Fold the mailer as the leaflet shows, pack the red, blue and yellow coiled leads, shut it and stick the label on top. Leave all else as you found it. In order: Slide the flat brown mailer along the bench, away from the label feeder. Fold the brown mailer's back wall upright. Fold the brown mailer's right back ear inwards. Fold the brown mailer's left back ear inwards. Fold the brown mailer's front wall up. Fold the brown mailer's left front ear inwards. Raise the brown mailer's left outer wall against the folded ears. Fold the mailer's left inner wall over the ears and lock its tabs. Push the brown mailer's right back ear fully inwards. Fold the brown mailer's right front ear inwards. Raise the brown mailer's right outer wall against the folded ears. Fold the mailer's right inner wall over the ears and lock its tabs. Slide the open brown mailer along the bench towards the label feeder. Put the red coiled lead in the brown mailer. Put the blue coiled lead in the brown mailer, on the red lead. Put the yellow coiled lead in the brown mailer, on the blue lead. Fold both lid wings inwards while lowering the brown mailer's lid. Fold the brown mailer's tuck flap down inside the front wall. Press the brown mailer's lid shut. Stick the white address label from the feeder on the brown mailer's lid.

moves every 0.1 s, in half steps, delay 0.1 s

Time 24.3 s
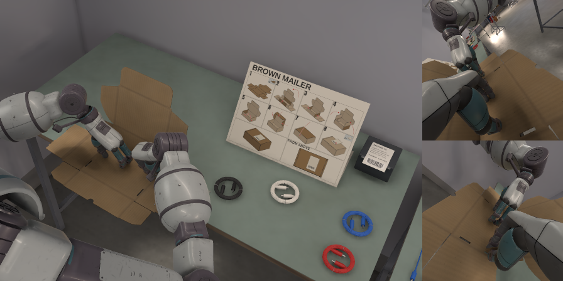C546 R460805505513598517420500560000t519542651i529558653m507561652e501762375 L426807521508599512411502546056t520480654i530404655m506403655e296774498

R502532501496498502500
Rt510532487i499478488m501492497
Lt504498500
Lt504498499
hold
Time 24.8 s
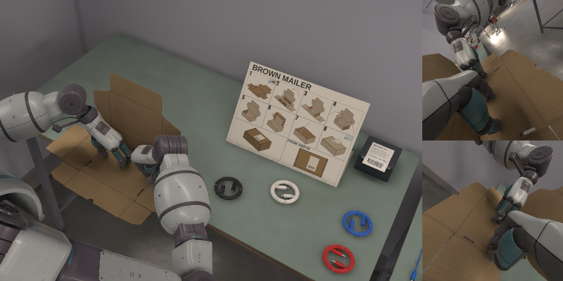C546 R459807504513598516419500559000t520542651i529558653m505560652e501762375 L426807521509599511411503546056t520480654i530404655m506403655e296774498

L498516503t502496500i500503500m500503500
R507516504 L489480503500500500500t501494500i500506499m500506499
L475444506498500499500t501491500i500510499m500509499
L460438520491492492500t500490500i500511500m500510500
L443468531481482486500t500490500i500511500m500511500
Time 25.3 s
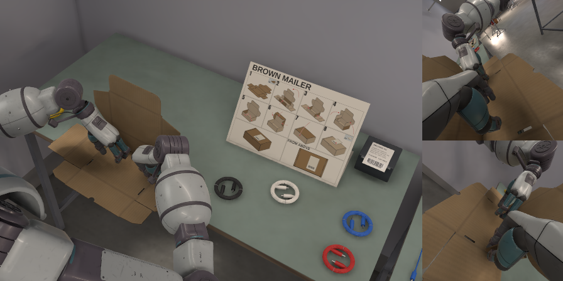C546 R460808505512598516419500559000t520542651i529558653m505561652e501763375 L423800522510599510411504546041t522473653i530412654m506411654e294772499

L435496537474476481500t500491500i500511500m500511500
L434498542472474480500t500492500i500505500m500505500
Rt510531487 L436498543472474480500t499498500i500504500m500505500
L438498544473474479500t499497500
L438504551473474479500t500495498i500505498m500503499e448512454
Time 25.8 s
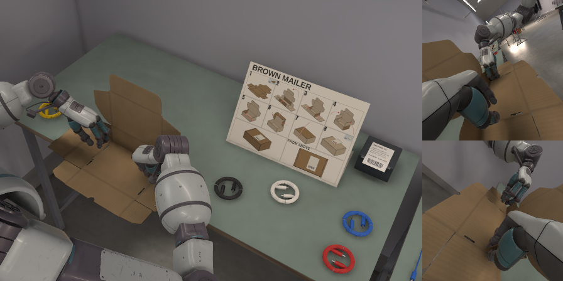C546 R460808505512598516419500559000t520542651i529558653m505560652e501762375 L408797531526596493407527524019t521462653i529423655m506423654e277772492

L438508563473474479500t502481494i500513496m500506498
L439514575472474480500t500501500i500499500m499500500
L442516586474474481500t500495499i500502499m500502499
L448520592474474481500t499509503i500493502m500497501
L464518593478478482500
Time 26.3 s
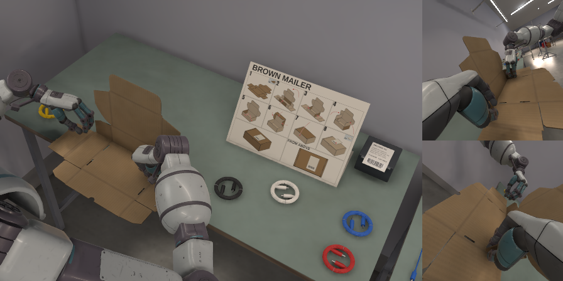C546 R460808505512598516419500559000t520542651i529558653m505560652e501762375 L394798548545587479411545496006t522454651i529429653m506427653e268774484

L506514593486486489500
Ri499477487m502492496 L552508584
L582504541
L585504489
L551504452
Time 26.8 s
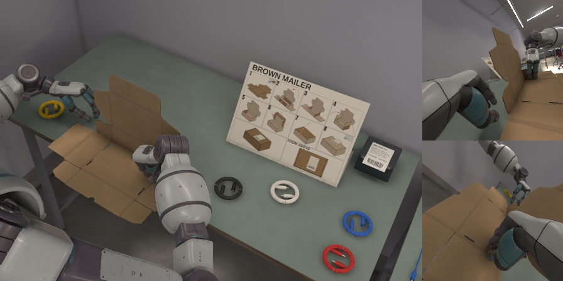C546 R460808505512598516419501559000t520542651i529558653m506560652e501762375 L401800565553581475415551484015t521460653i530425654m506424654e282776489

L513504437
L480508434
Rt510531487m501491496 L472510427
L483510421
L501508418e458508458
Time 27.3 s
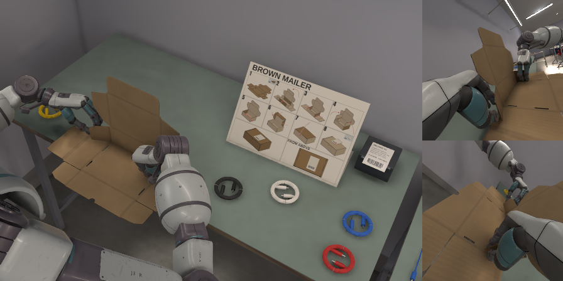C546 R460808505512598516419500559000t521542651i529558653m507560652e500763375 L402801549553582477415550484016t521460653i529424654m506424654e276780482

L522506422
L540504431
L557502441
L569500453500500500500i501499501
L573502470
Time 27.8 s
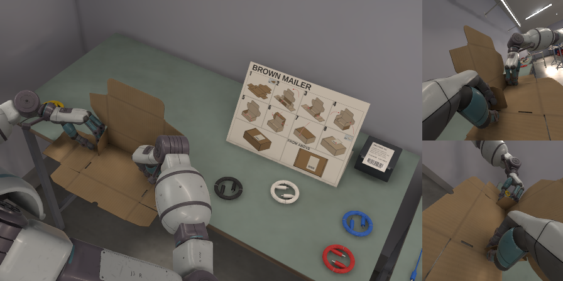C546 R460808504512598516419500559000t521541652i529558653m507559652e501763375 L410801532553582477415550484014t521460653i529425654m506426653e272782474

L567502487m500497501
Rt510531488i499476487 L540502499m500498501
L508502502m500498501
L459502513
L421500524m499499501
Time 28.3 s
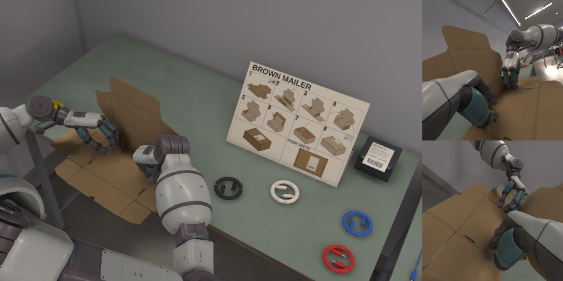C546 R460808504512598516419501559000t521541652i529558653m507559652e501763375 L419802529553582477415550484016t521460653i530424655m506424655e280785475

L401500547
L405500552501500498500
L430500511504500490500m500501499
L454502448507498481500m501501499
L472500401510496473500
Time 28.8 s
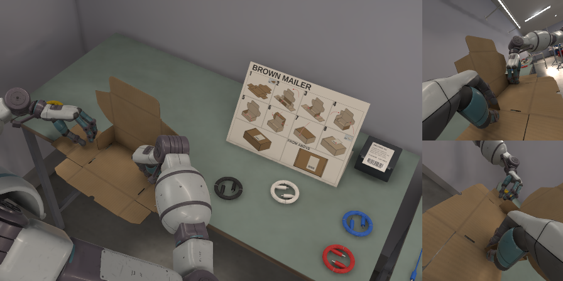C546 R460808505512598516419501559000t522541652i529558653m507559652e501762375 L400801537555581478416553485016t521460653i530424655m505423655e267781472

L478498383513496468500
L483498379511496467500
L483500379511496467500
L488506382512496465500
L495516386513496463500
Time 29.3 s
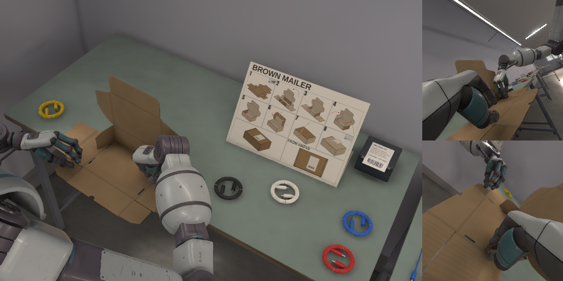C546 R460808504512598516419501559000t522541652i529558653m507559652e501763375 L394800508576564489435575488016t521460653i530424655m506424654e260789438

L502524393512496461500
L506534398511496462500
L509546409512496465500e565510376
L512558423512496470500e537502424
L515582448507498476500e512502481
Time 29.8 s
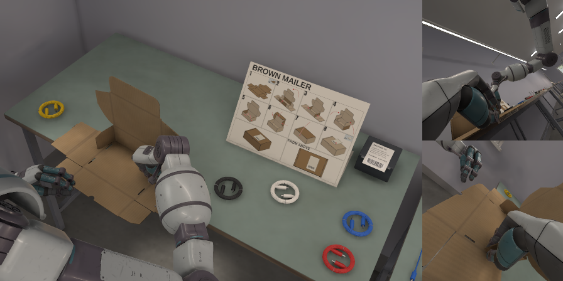C546 R460808504512598516419501559000t522541652i529558653m507559652e500763375 L395806484592539499461592496016t521460653i530424655m506424654e272795398

L518608471504500486500e515510514
L519618488504500490500e520514536
L524612491502500492500e535518535
L546576512e546522543
L570534531e559526546
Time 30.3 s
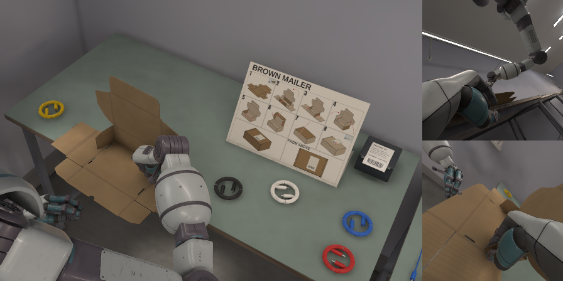C546 R460808504512598516419501559000t522541652i529558653m507559652e500762375 L399832477596527502473596499016t521460653i530424655m506424654e278798400

Rt511531487i499475486m500493496 L558506531e541516537
L524504515e515506514
R500508500 Le497500501
hold
hold
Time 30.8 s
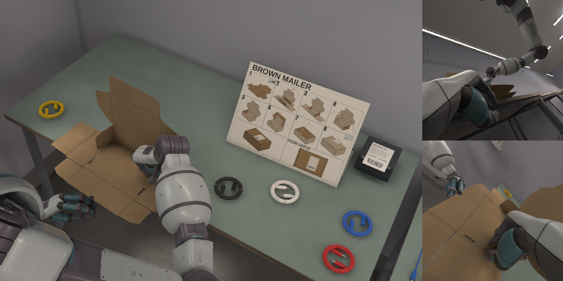C546 R460808504512598516419501559000t522541652i529558653m507559652e501762375 L408834482596528502472596499016t521460653i530424655m506424654e287801406

hold
L516472493503502507500
L528442485506504513500
L534422472509508520500e448484512
L532424463510510525500e433480529
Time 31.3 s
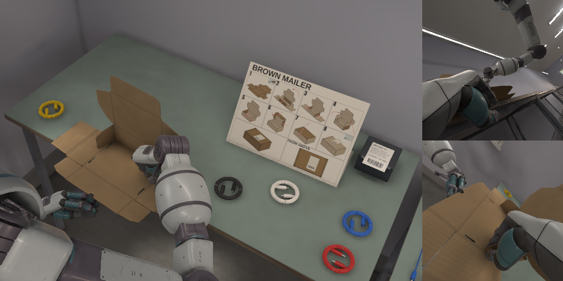C546 R460808505512598516419501559000t522541652i529557653m507559651e501763375 L412827480594533501467594502015t521460653i530424655m506425654e284801406

L539422470513512529500e434480558
L547422482513510529500m499498501e445484586
L550422498515508528500m499496501e454482617
L549428509517508529500
L541432525522508530500m499494502
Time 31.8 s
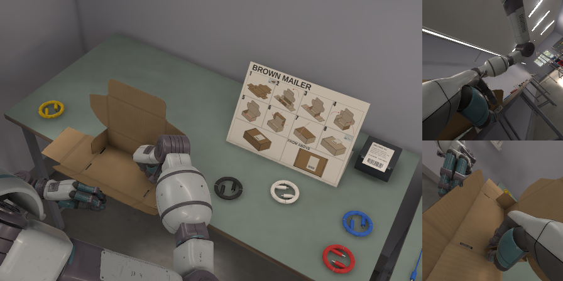C546 R461808504512598515419501559000t522540652i529556652m507558651e501762375 L422809474583555499446582516014t521460653i530424655m506428653e269796421

L532442536526506530500
L527454545529504530500m499495502
L528464543529502530500
L529476544527500528500m500496501
L531484545528496527500e557512537
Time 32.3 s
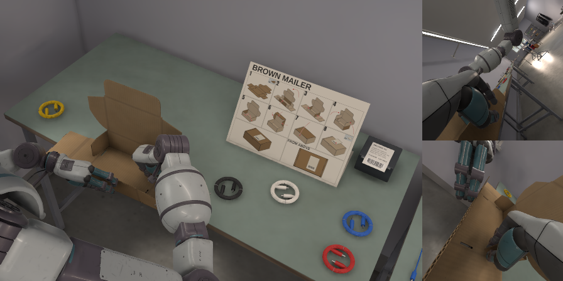C546 R460808505512598515419501559000t522540652i529556653m507558651e501762375 L428798482569572509430563534016t521460653i530424655m505424655e267788456

L530494547529490525500
L528506546530484523500m500497501
Rt511533487m500495497 L527520545527482521500
L524526541523482519500
L515520528513486513500
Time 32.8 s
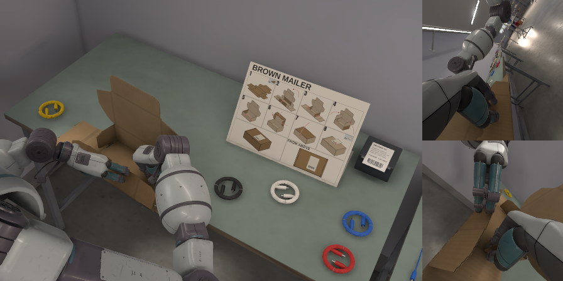C546 R460808505512598516419501559000t522540652i529557653m506559651e500763375 L434798494550579534415537539016t521460653i530424655m506423654e281793460

L505510510504494505500m500498501
L490496486490506494500
L478486467479516485500m500499501
L468484457471520478500m500500501e430468518
L465490455469518474500e425466510
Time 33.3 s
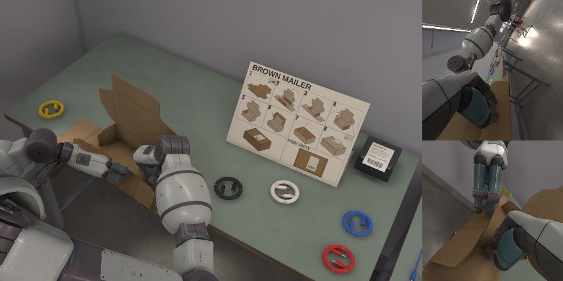C546 R460808505512598516419501559000t522540652i529557653m506559651e500763375 L433797492553579530417541539016t521460653i530424655m506423655e281793459

L457506455467512473500
L449518457468506471500
L444526458468502471500m500501500e419474457
L439526465468500476500m500501499
L430522487466494491500m500501499
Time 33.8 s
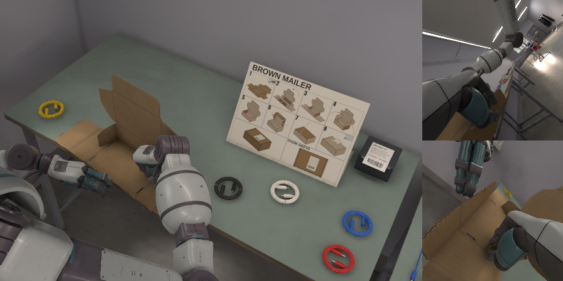C546 R460808505512598516419501559000t522540652i529557653m506559651e500763375 L422799480572569506433567530016t521460653i530424655m506423655e261785457

L419518513466490510500e428452495
L413516531466488521500e422432527
L411516534466490524500e423424537
L411516530466490524500
L413516531466488524500
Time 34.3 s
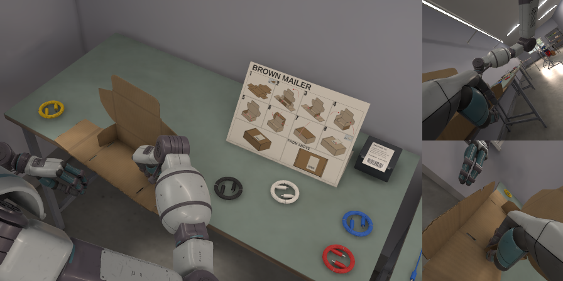C546 R460808505512598516419501559000t522540652i529557653m506559651e500762375 L401804484565576491424565505016t521460653i530424655m506424655e243773455

L413516531466488524500
L412518533467490522500
L411520549480494513500
L418524565491496506500
L453518565
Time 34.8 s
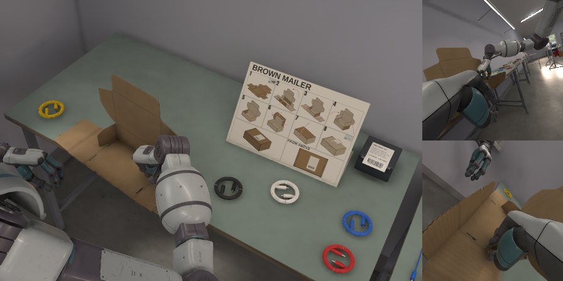C546 R460808505512598516419500559000t522540652i529557653m506559651e500762375 L379808493553581477415551484016t521460653i530424655m506424655e229755460

L491506560e513506520
L517488564
L520476571
L527468571
L535468561
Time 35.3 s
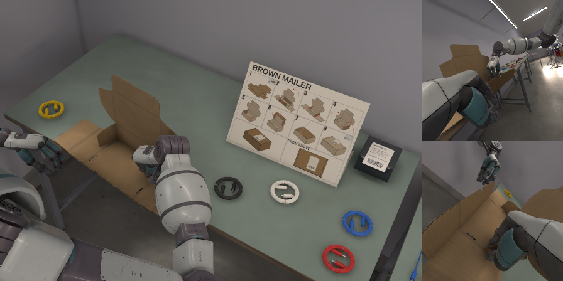C546 R460808505512598516419501559000t522540652i529557653m506559651e500763375 L377807507553582477415550484016t521460653i530424655m506424655e231756463

L549468554
Rt511532488i498475486m501495498 L563470543e547512553
L574474529e551516550
L578480511e553518544
L578490484
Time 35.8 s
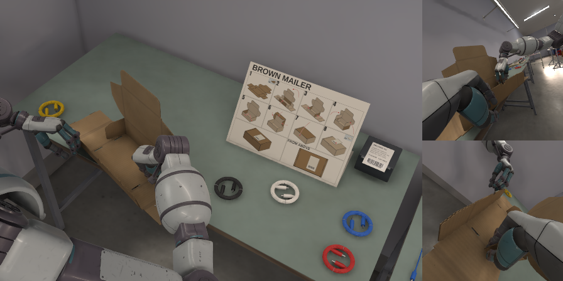C546 R460808505512598516420501559000t522541652i530557653m507559652e500762375 L391799520553582476415550484015t521460653i530424655m506424654e242759476

L573494470
L561502455
L544508455
L524508468
L504502493
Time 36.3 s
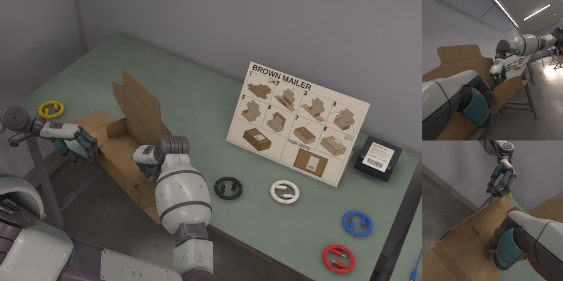C546 R460808505512598516420501559000t522541652i530558653m507559652e500762375 L406799511553582477415550484015t521460653i530424655m506425654e251765480

L472494530
L443492559
L415496565
L408504554
R500508500499500502500 L436506531
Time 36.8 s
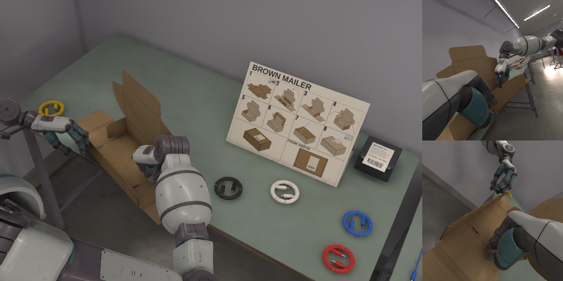C546 R460808505512598516420500559000t522541652i530558653m507559652e500762375 L397798519553582477415551484016t521460653i530424655m506424654e247762479

L474502512
hold
hold
Rt510531488i498474485m500494497
hold
hold
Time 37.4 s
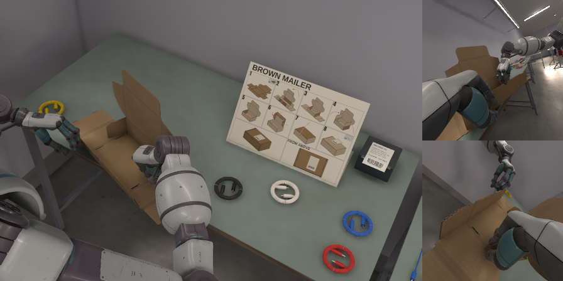C546 R460808505512598516420500559000t522541652i530557653m507559652e500763375 L389798523553582477415550484016t521460653i530424655m506424654e242759477

Le512526481
Le522548464
Le530560455
R500508500 Le535558455
L502502501m499499501e539558456
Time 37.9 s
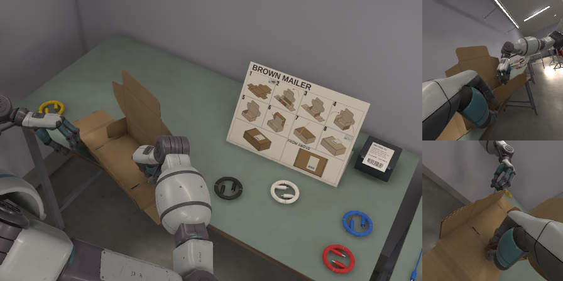C546 R460808505512598516420500559000t522541652i529557653m506559652e500763375 L389798523553582477415551484016t521460653i530424655m506424654e246767471

Le542556455
Le546554456
Le552554454
Le555554456
Le560552457
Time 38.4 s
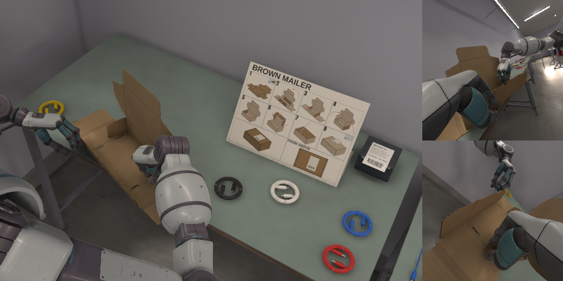C546 R460808505512598516420500559000t522541652i529557653m506559652e500763375 L389798523553581477415551484016t521460653i530424655m505424655e256781459

Lm501500499e563548459
Le567546459
Le571544461
Le574540464
Le556528474
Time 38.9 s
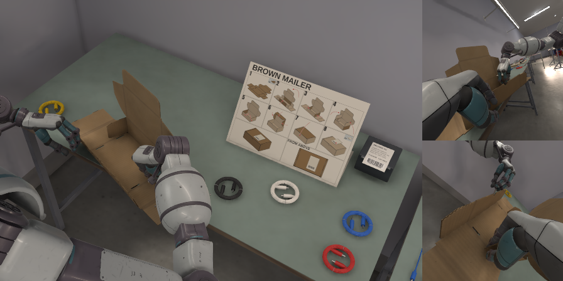C546 R460808505512598516420500559000t522541652i529557653m506559652e500763375 L389798523553581477415551484016t521460653i530424655m506424654e272793448

hold
hold
hold
L498456499t500503500i499497499m500496500
L498418496499498502500t500507500i499493499m500492500
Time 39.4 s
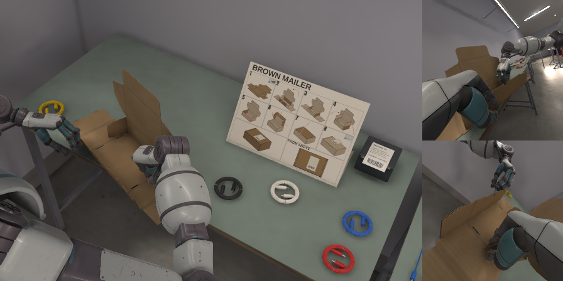C546 R460808505512598516420500559000t522541652i529557653m506559652e500763375 L389798523553582477415550484016t521460653i530424655m506424654e279797445

L509420496495490509500t500510500i500490500m500489500e496492526
Ri498473484m500495498 L524460496489480517500e508498514
L535482496487474520500m500497500
L537486497486470522500i500498500
L538488495486470522500
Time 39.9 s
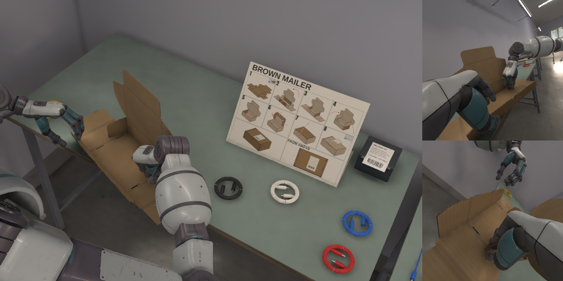C546 R460808505512598516420500559000t522541652i530557653m506559652e500762375 L393785522547586478413539469036t521470653i530414655m506413654e279795450

L537488497486470522500
L537488497487470520500
L536490499487470520500
L533502499490474520500
L529518502492478516500
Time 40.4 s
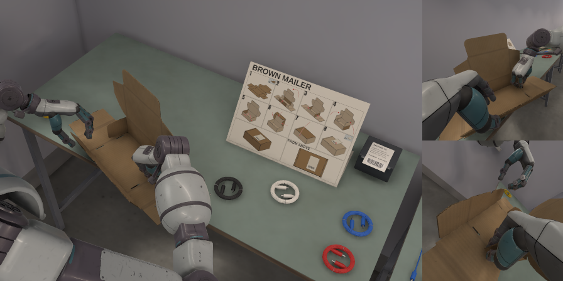C546 R460808504512598516420500559000t522541652i530557653m506559652e500762375 L401782521536591478419518444037t521470653i530413655m506413654e287796454

L520542503494486510500
L513556506e510512476
L509560508e502510473
L507554507e500508477
L504534505
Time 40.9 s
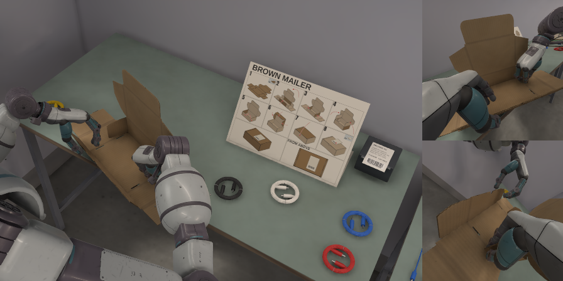C546 R460808504512598516420500559000t522541652i530557653m506559652e500763375 L405794522532592477423511437037t521470653i530413655m506413654e293799452

hold
hold
hold
Lt500497500i500503500m500503500
Lt500495500i500505500m500504500
Li500505500m500504500
